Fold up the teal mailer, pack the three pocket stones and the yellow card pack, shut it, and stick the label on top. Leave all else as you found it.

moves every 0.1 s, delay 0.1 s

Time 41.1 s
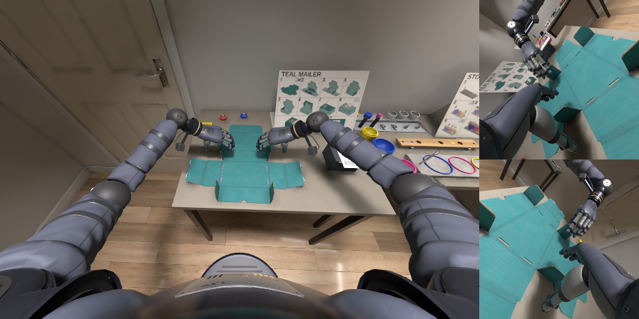C553 R532633367489597521401488502096t515488623i521606624m504606625r487606621l472603603e602586293 L473633370513597520401512507096t515512623i521394624m504394625r487393622l472396602e409599296 E500553

R498499484506500498500t500514501i500485501m500488500r500487500l501490505 L501501501495501502500t500484501i500516501m500512500r500512500l500508504
R498499478507500498500t500511501i500488500m500489500r500488500l500489504 L502501501494501502500t500487500i500513500m500512500r500512500l500506503
R499499477507499498500t500506500i500490500m500488500r500487500l500490502e518496484 L503500500493502502500t499487500i500513500m500512500r500512500l500507503
R498499478508499498500i500489500m500488500r500487500l500487501 L502500501493502502500t499486500i500513500m500512500r500512500l500514503
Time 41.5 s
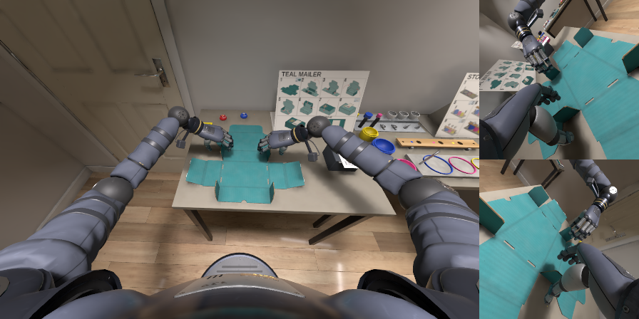C553 R532633363491596526400490501079t515499624i521591626m504596625r487594621l473594607e606586288 L474634370512598515401511507075t516497624i521410625m504405625r488404622l472403606e411597298 E500553

R497499479508500498500t500501498i500489500m500488500r500488500 L501501501493501502500t500485500i500512500m500512500r500512500l501519502
R497499478507500497500t500508500i500489500m500488500r500488500 L501502501493501502500t500488500i500512500m500512500r500512500l501515501
R498499478507499497500t500510500i500488500m500488500r500488500l499494499 L501501501493502502500t500491500i500512500m500512500r500512500l500513500
R498500477507499498500t500510500i500489500m500488500r500488500l500490500 L502500501494502502500t500493500i500505500m500512500r500512500l500506500
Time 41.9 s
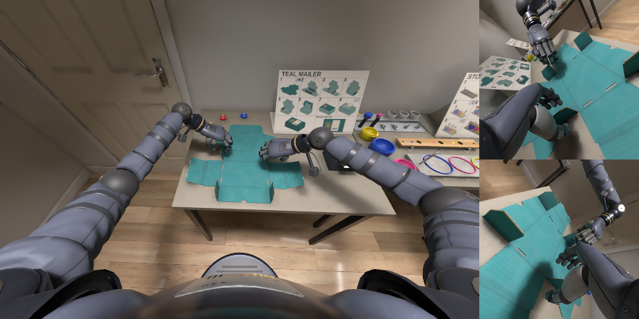C553 R531632353495592538400494500057t515506625i521577626m504580626r487577621l473578610e613584281 L474634370509600503401508508040t515479624i521426625m504422625r488421622l473422609e416594302 E500553

R498501477507499498500t500510500m500494500r500495500 L502501500493501502500t500498500i500504500m500505500r500505500l500505500
R497501478507500498500t500511500m500494500r500496500 L502501500493501502500t500497500m500505500r500505500l500504500
R497501479507500497500t500512500 L501502501493502502500t501496499i500504499m500501499
R498502478507499497500t500506499i500496499m500496499 L501501501494502502500t500499500i500501500m500502500r500502500l500501500
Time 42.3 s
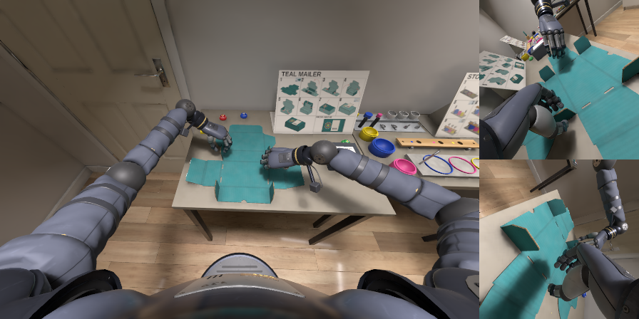C553 R530632344497588548400498498033t515519625i521566626m504569626r487567621l473569610e617584275 L475635370506600493401507510026t515474624i521434625m504432625r488431622l472430609e421591306 E500553

R498503478508499498500i500499500m500499500 L501501501494501502500t500496499i500503500m500501500r500501500l500501500
R498504478508499498500t500503500 L502501501493501502500t500501500i500499500
R498505478507500497500i500502500 L502502501493502502500m500501500
R498505479507500497500t500502500 L502502501493502502500
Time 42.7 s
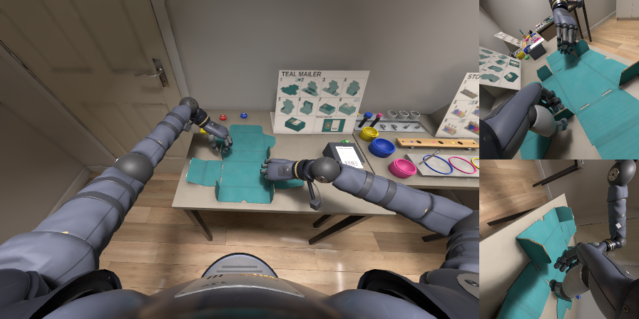C553 R529633335500582558400502497024t515526624i521564626m504566625r487566621l473568610e620585268 L475635370503598483401505512020t515470624i521436625m504434625r488434622l472432609e427586310 E500553

R498506479507499498500 L502501501493501502500
R498506479508499498500 L502501502494501502500
R498506479508500497500 L501501500494502502500
R499504486505500498500
